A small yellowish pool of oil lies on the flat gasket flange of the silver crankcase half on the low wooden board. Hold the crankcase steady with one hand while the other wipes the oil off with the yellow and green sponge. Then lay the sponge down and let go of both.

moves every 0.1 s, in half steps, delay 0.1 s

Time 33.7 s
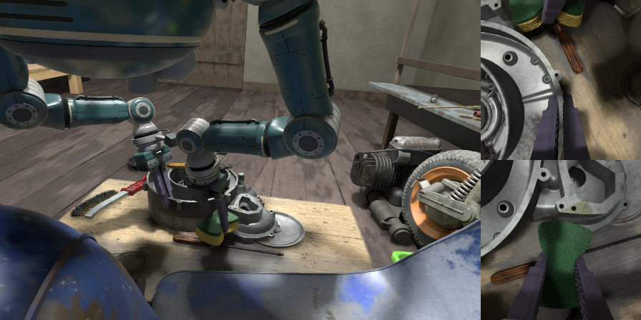C523 R492605398520596518587491451032e529535366 L461604412530594484453500412004e399538389

R527438526505500497500
R533476539505500497500
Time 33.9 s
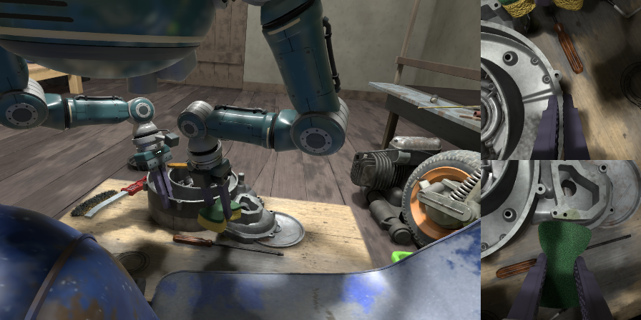C523 R493597399521596519587491451032e531534366 L461604412530594484453500412004e399538389

R530514535
R517532518
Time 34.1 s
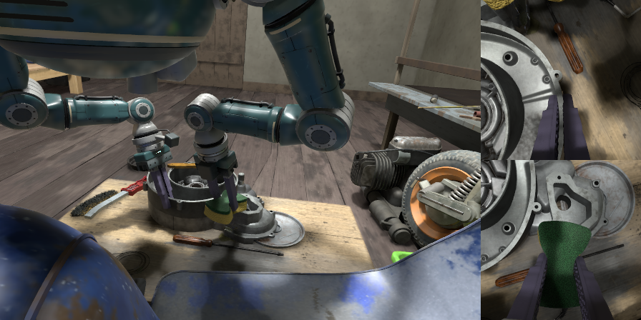C523 R496596402521596520587491451032e533532367 L461604412530594484453500412004e399538389

R512530502
R510516492
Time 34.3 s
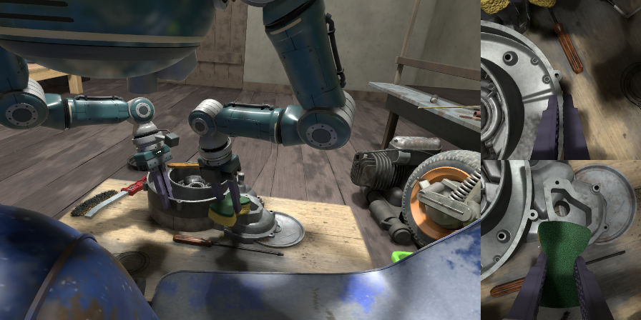C523 R498599404522595520587491451032e534532368 L461604412530594484453500412004e399538389

R515506485
R517500479
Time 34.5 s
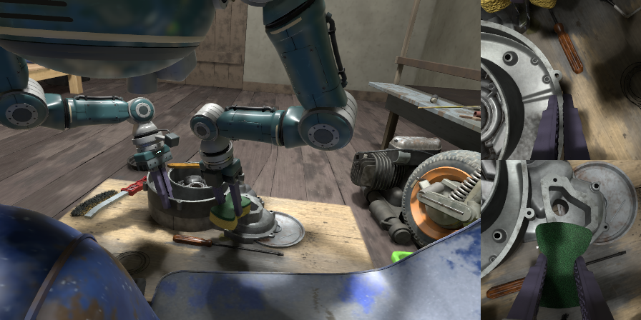C523 R499600403522595521587491451032e534532367 L461604412530594484453500412004e399538389

R509494475496502501500
R494492470491506504500
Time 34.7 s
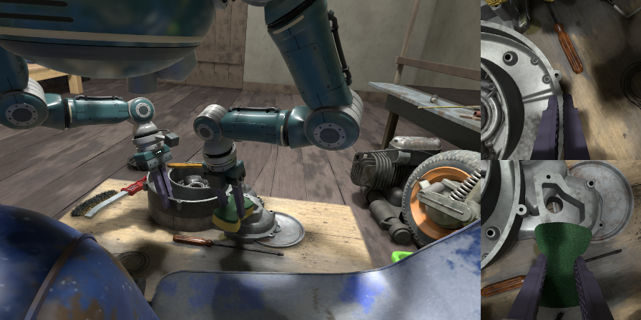C523 R501600401522595521587491451032e536531366 L461604412530594484453500412004e399538389

R471498463486514507500
R453510460481520513500
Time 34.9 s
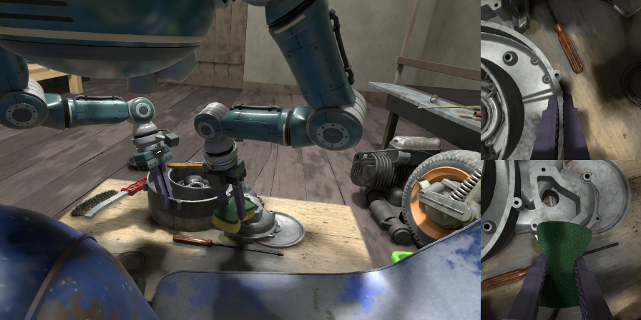C523 R500599398521596517586491449032e537531365 L461604412530594484453500412004e399538389

R446536473479524514500
R453560490476522516500
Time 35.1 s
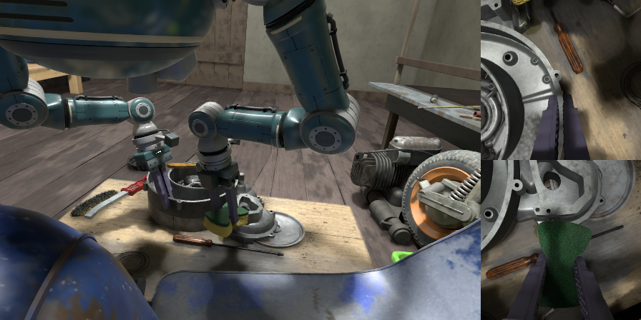C523 R495601395518598509582491444032e535533365 L461604412530594484453500412004e399538389

R470568506479520512500
R487560516483514511500
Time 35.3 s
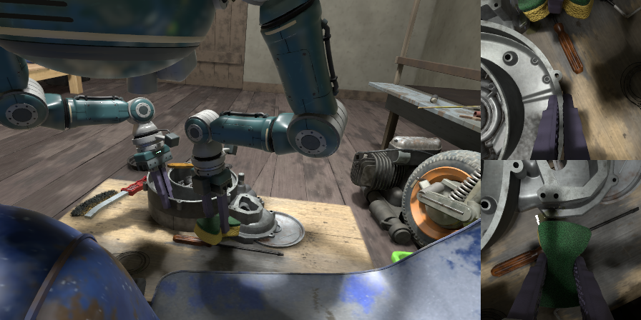C523 R491607394514599500578489439032e530535366 L461604412530594484453500412004e399538389

R499544516489508506500
R505530515
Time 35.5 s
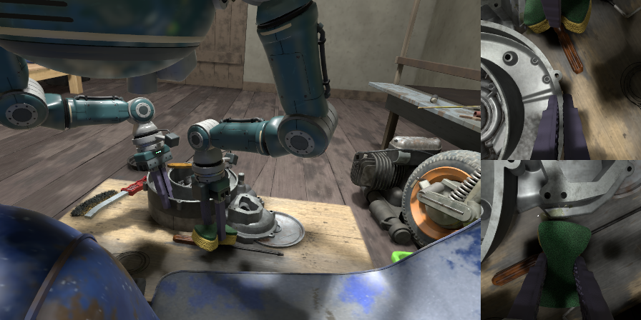C523 R490613396511599494576488436032e527536368 L461604412530594484453500412004e399538389

R506518511
R506510509502500498500
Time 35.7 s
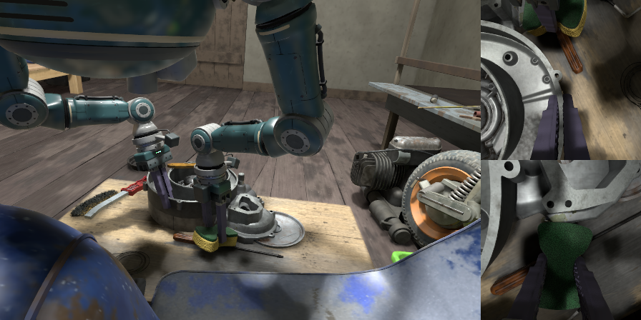C523 R490615397510599493576488436032e526536369 L461604412530594484453500412004e399538389

R503492505507500493500
R500478500513500488500
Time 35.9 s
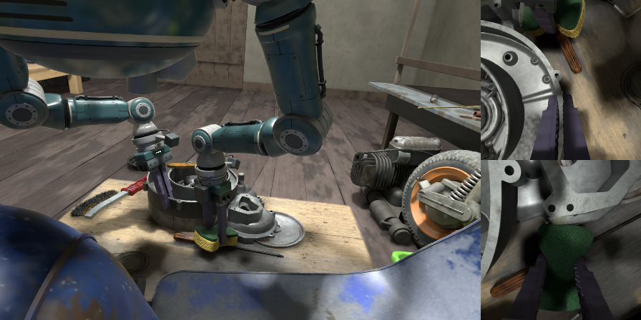C523 R491615397510599493575488436032e525536370 L461604412530594484453500412004e399538389

R504486503517498485500
R508502510515498487500
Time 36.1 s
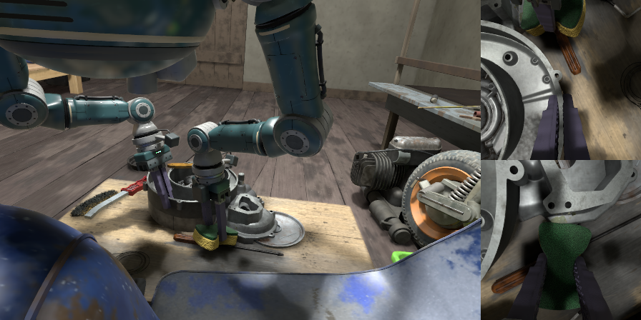C523 R491613397514599498575488435032e525536369 L461604412530594484453500412004e399538389

R510516510
R508518512500500500500
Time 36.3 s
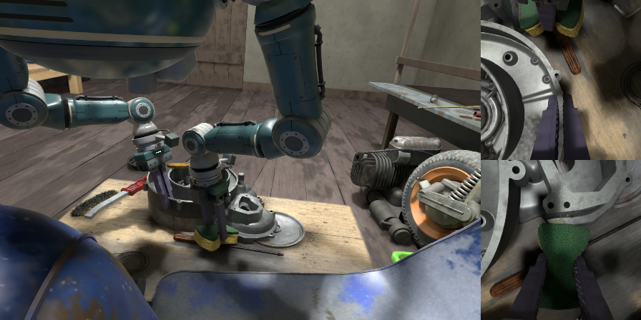C523 R491614398518598502575487435032e525536368 L461604412530594484453500412004e399538389

R506516509495500505500
R507512507492500509500
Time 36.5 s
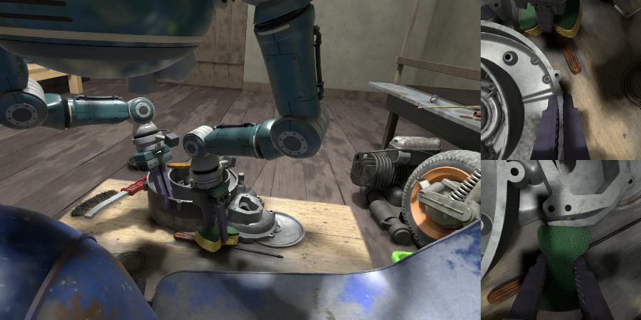C523 R492615399517598501575487435032e524537369 L461604412530594484453500412004e399538389

R505510505
R503506505497500504500
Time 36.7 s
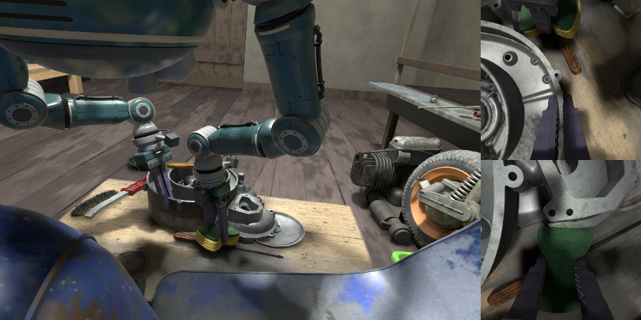C523 R492616399515599499575488435032e525536369 L461604412530594484453500412004e399538389

hold
hold
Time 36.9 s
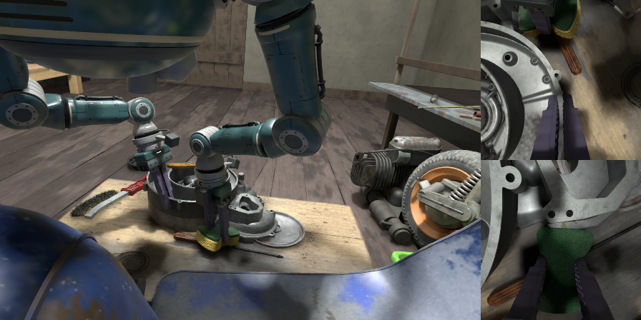C523 R492616399514599497575488436032e525536370 L461604412531594484453500412004e399538389

R504504503
R502498500502500498500
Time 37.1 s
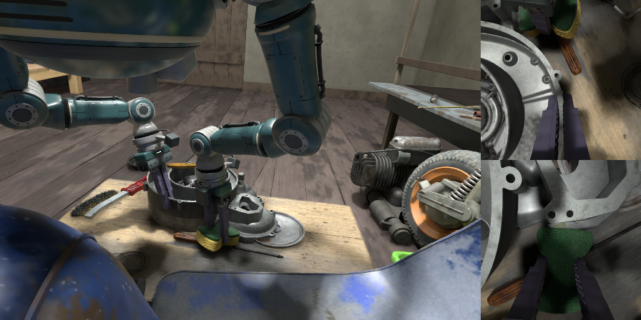C523 R492616399514599497575488436032e525536370 L461604412531594484453500412004e399538389

R495480493
R493458484507498495500
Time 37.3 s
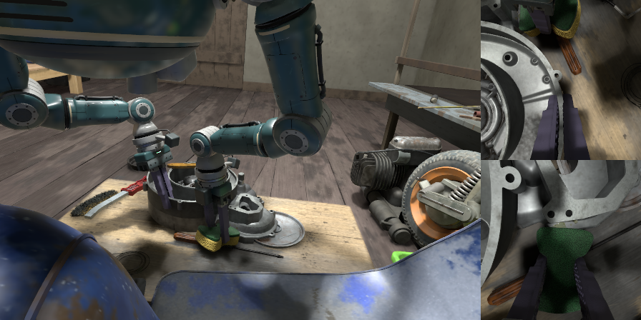C523 R492616399514599498575488435032e525536370 L461604412531594484453500412004e399538389

R501434474514486493500
R519420469520476490500
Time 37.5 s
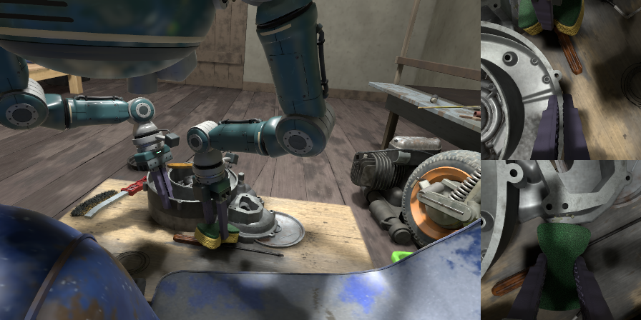C523 R492611397515599501576489436032e526536369 L461604412531594484453500412004e399538389

R548418477523470486500
R572426488524472484500
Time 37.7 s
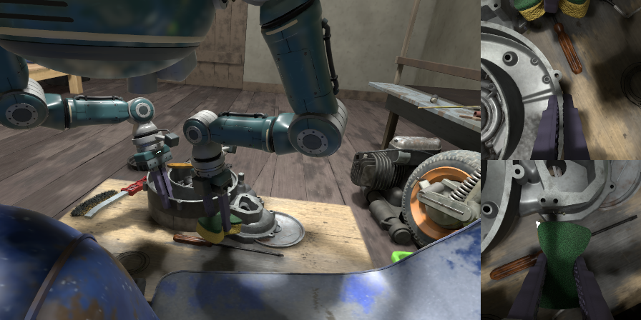C523 R494603394518598509581491442032e531535366 L461604412531594484452500412004e399538389

R589448496524478484500
R590472498519484487500
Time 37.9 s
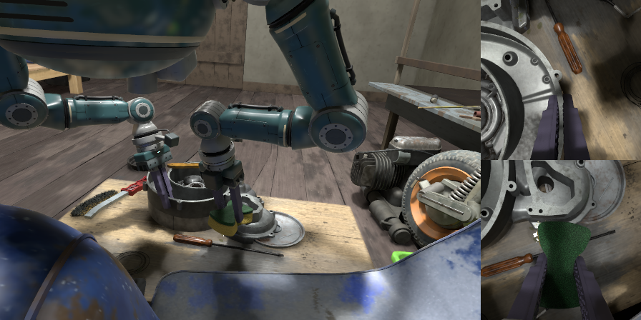C523 R501596394522596519585491449032e537531363 L461604412531594484453500412004e399538389

R582488498512488492500
R563494501505490497500
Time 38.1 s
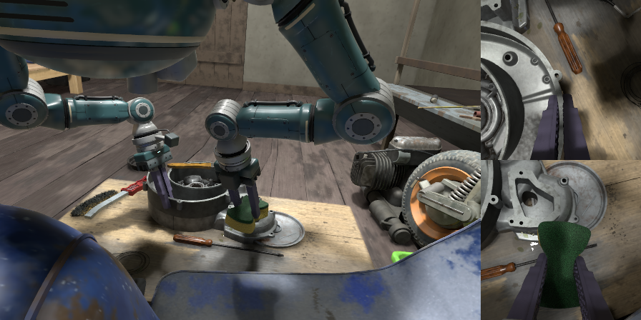C523 R510594394524594526587491452032e544526360 L461604412531594484453500412004e399538389

R535498499
R512500500
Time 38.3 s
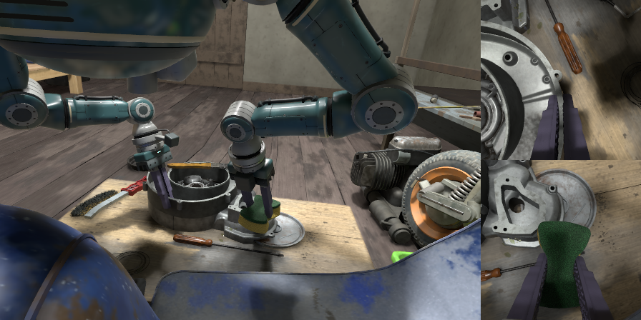C523 R516594394524593528589491455032e549521358 L461604412531594484453500412004e399538389

hold
hold
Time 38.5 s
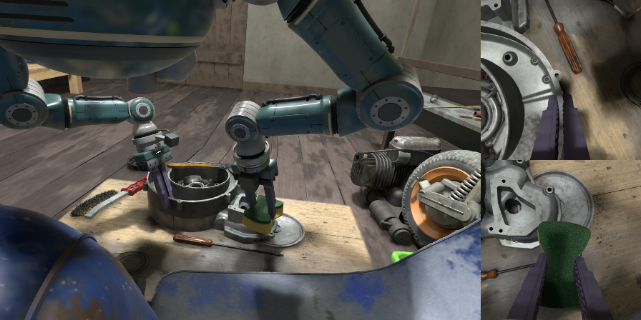C523 R516594394524593528589491455032e551520357 L461604412531594484453500412004e399538389

hold
hold
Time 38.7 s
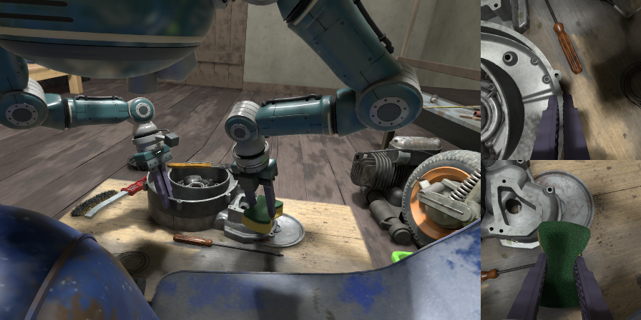C523 R516594394524593528589491455032e551520357 L461604412531594484453500412004e399538389

R488500487498502500500
R473502474496504501500
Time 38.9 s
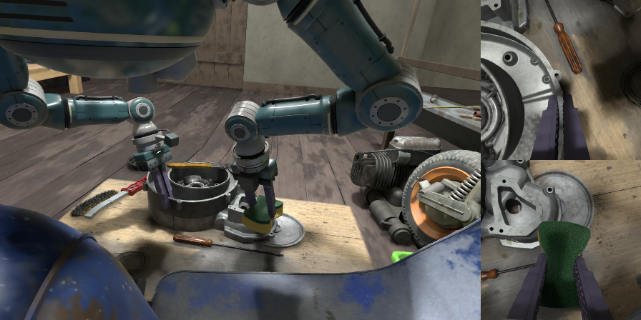C523 R516594394524593528589491455032e551520357 L461604412531594484453500412004e399538389

R447514459496506501500
R425526456496506501500
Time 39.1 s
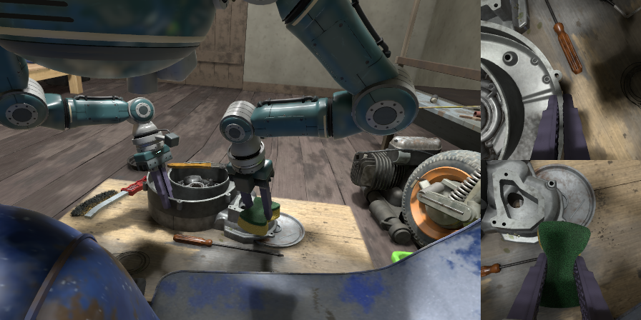C523 R513594391524594526588490454032e549521357 L461604412530594484453500412004e399538389

R411544474495506503500
R412554501495506503500
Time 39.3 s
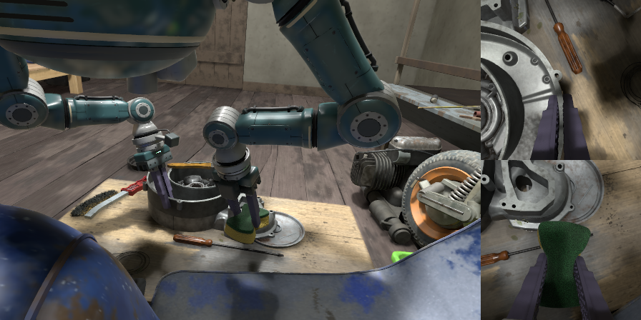C523 R506597387524594524587490452032e545526357 L461604412530594484453500412004e399538389

R432558531495504503500
R455552550495500503500
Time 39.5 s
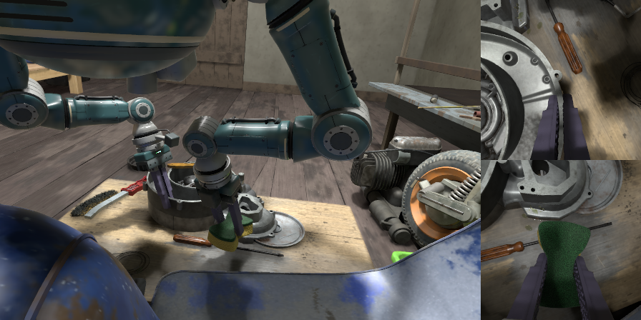C523 R497603387524595522586490451032e537532358 L461604412530594484453500412004e399538389

R484542558497500504500
R502530551
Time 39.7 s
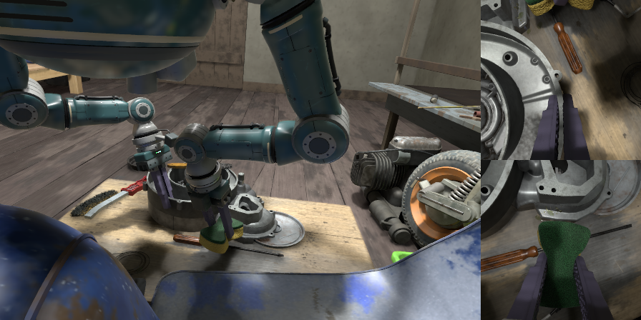C523 R494608393523595521587489451032e531535361 L461604412530594484453500412004e399538389

R509524535497500504500
R507520518493500505500
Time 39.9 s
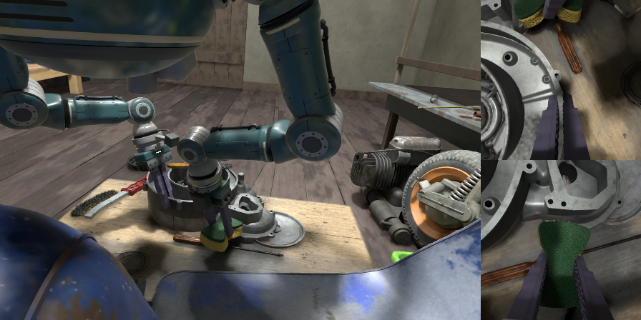C523 R494610397523595520586490451032e529536364 L461604412530594484453500412004e399538389

R503516507489500506500
R503514505489500506500
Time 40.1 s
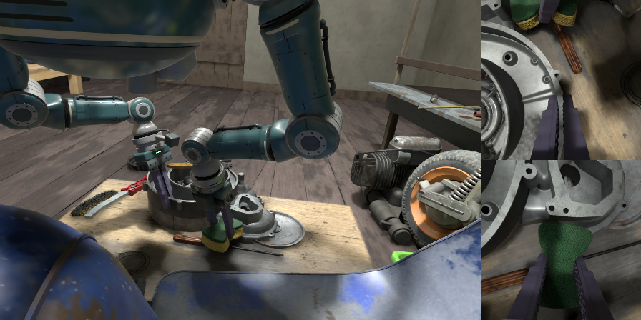C523 R495612399521596517587490451032e529535365 L461604412530594484453500412004e399538389

R501508504493500505500
hold
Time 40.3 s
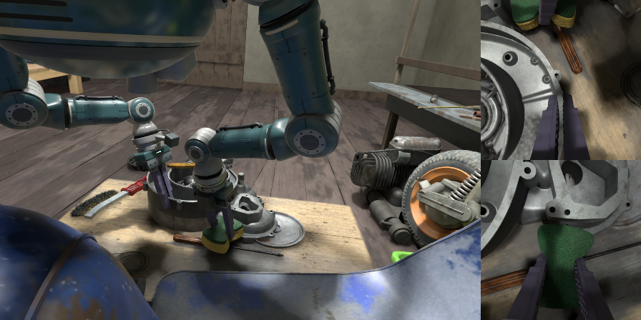C523 R495613399519597513587490451032e529535367 L461604412530594484453500412004e399538389

hold
R506500499
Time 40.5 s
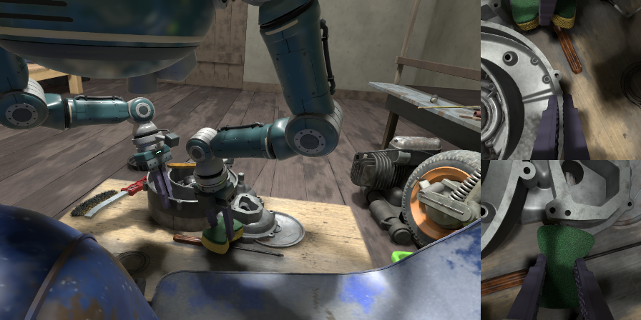C523 R495614399519597513587490451032e529535367 L461604412530594484453500412004e399538389

R507498495498498502500
R499484485491494506500
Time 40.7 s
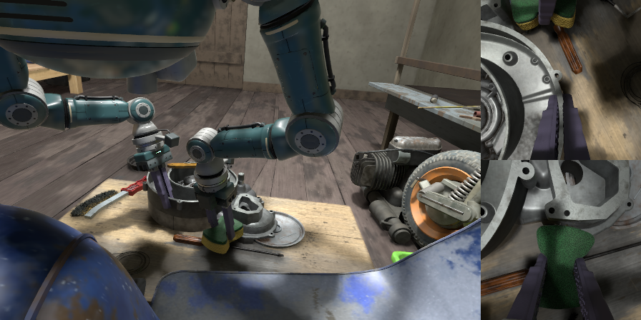C523 R495613399518597513587490451032e529535367 L461604412530594484453500412004e399538389

R488470477482488511500
R481478472473482513500
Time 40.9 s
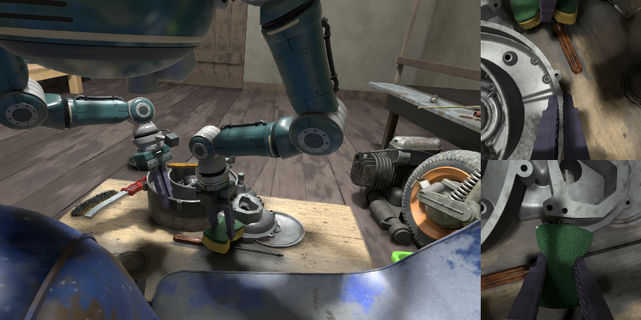C523 R495612397516598510588491454032e531534367 L461604412530594484453500412004e399538389

R479498471471480512500
R486516481471482512500
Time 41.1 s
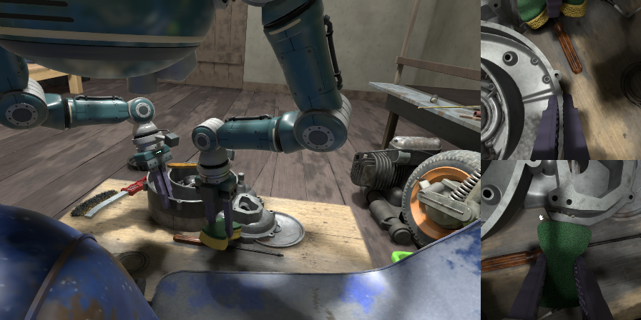C523 R494610395512599504590490458032e533533368 L461604412530594484453500412004e399538389

R494522491475484511500
R502520502482490509500
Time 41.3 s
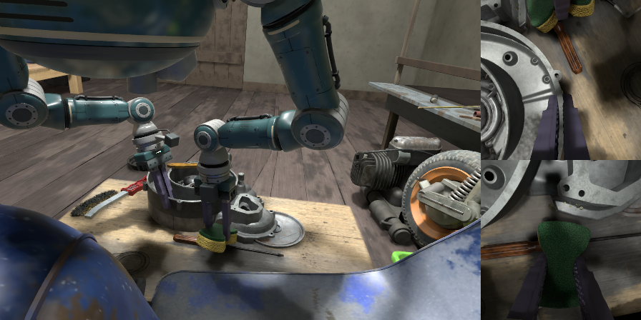C523 R492612393508599493594490467032e532533369 L461604412530594484453500412004e399538389

R501516506
R502510509
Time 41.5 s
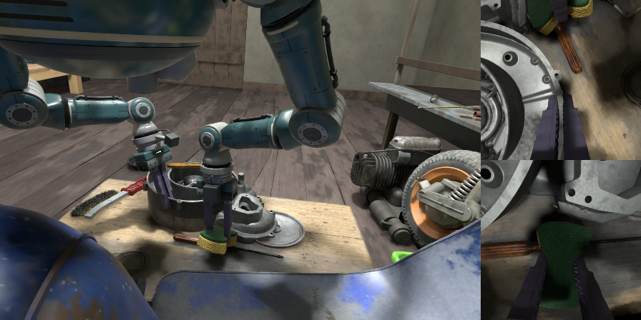C523 R492613393506599488595491470032e531532371 L461604412530594484453500412004e399538389

R502504509504500499500
R502488500513506495500
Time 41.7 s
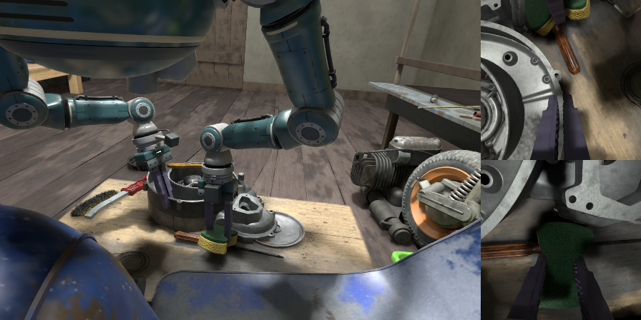C523 R492614394505599487595491470032e531532372 L461604412530594484453500412004e399538389

R502470490522512490500
R509446486529516486500
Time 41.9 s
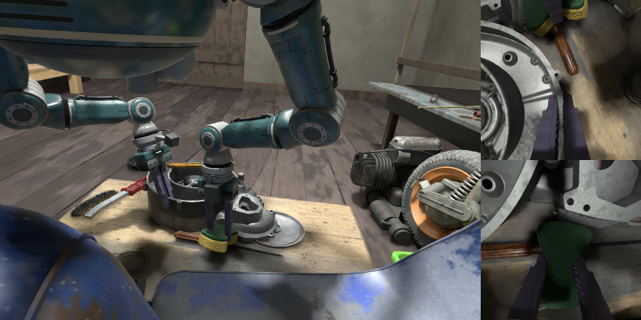C523 R493612395507599492594491468032e531532372 L461604412530594484453500412004e399538389

R523428488534516484500
R540424496536514483500
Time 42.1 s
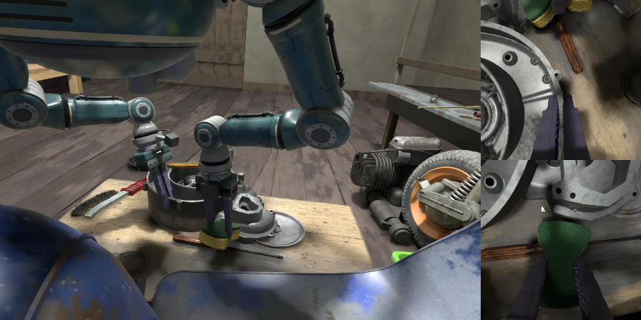C523 R493607393511599502592490462032e534532368 L461604412530594484453500412004e399538389

R557430501536512483500
R575450505530508484500
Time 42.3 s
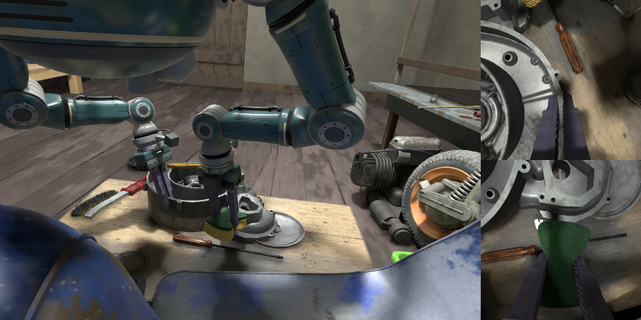C523 R498600393516598513590491457032e537531365 L461604412530594484453500412004e399538389

R585468505523504486500
R583486505514500491500
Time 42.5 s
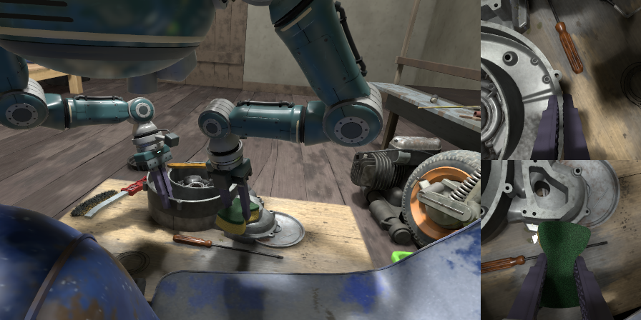C523 R503596393520596520589491455032e542528362 L461604412531594484453500412004e399538389

R567494501507496495500
R541498500
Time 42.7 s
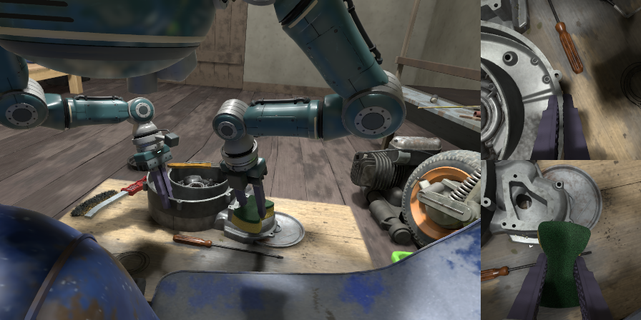C523 R513594394524593526588490454032e547524359 L461604412531594484453500412004e399538389

R516500499502498498500
hold
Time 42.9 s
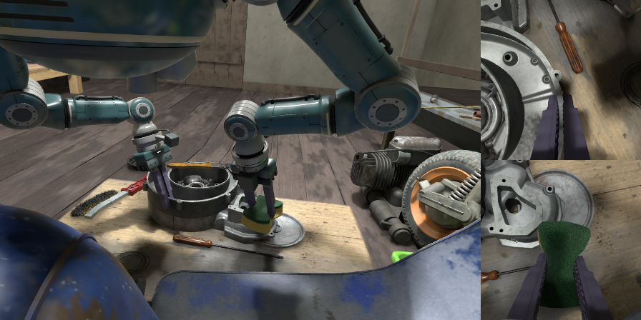C523 R516594394524593527589490455032e550520358 L461604412531594484453500412004e399538389

hold
hold
